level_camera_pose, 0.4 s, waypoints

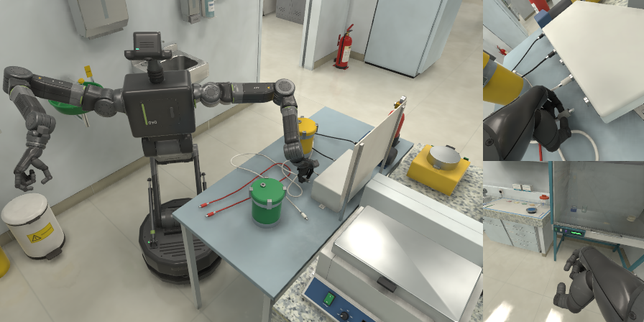R -680 825 836, 36 85 -38, -72 0 -70, 14, tips 17 26 106, 17 68 108, 6 43 74, -10 40 66, -21 39 59. L 293 1097 1159, -3 99 -16, -68 -14 -72, 1, tips 17 -35 105, 18 -58 107, 6 -45 63, -10 -43 56, -22 -42 50. Base. Camera 1126, 0 64 76, 100 0 0
R330706459536585462428500430014t500500500i500500500m500500500r500500500l500500500 L573774540497599484432486428001t500500500i500500500m500500500r500500500l500500500 B500500500

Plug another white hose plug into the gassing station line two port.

R330706459536585462428500430015 L574774539497599484432486428000t503482489i504519487
